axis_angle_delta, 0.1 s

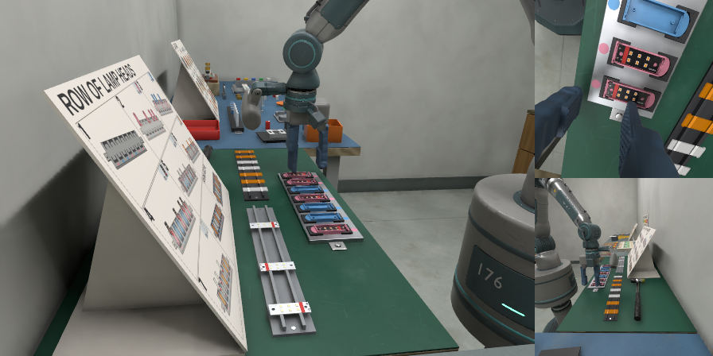R 383 -376 30, -5 -13 -99, 96 -27 -1, 49. Base. Camera 783 357 310, -39 -85 -35, -91 40 2

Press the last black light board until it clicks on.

position: 0.0 0.3 0.1; rotation: 0.98 -0.12 0.12 4.1
base: 0.0 0.0 0.0
